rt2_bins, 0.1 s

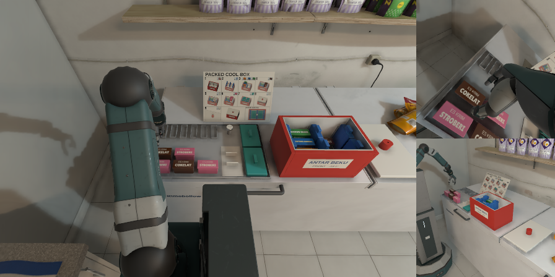R 176 -542 151, 7 33 -94, 0 -94 -33, 42, tips 15 8 124, 15 86 125, 7 43 74. Base. Head -90 48. Camera -60 94 865, 0 -67 -74, -100 0 0

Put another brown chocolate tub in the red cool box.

0 129 128 117 128 128 128 144 128 128 128 128 128 128 128 128 128 128 128 128 128 128
